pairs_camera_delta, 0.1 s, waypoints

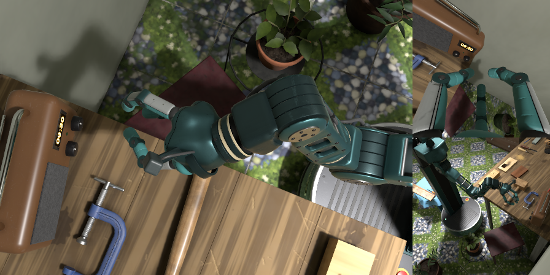R -101 -29 630, -78 -27 56, 33 -94 1, 32, tips 0 -24 152, 21 12 152, -21 12 153. Camera 822, 2 -15 -99

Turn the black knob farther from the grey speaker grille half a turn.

position x=-15 y=-13 z=+12 rotation rx=+16.3 ry=-1.9 rz=-5.9 grip=+1 thumb thumb_x=+0 thumb_y=+0 thumb_z=+0 index index_x=+0 index_y=+1 index_z=+0 middle middle_x=+0 middle_y=+0 middle_z=+0
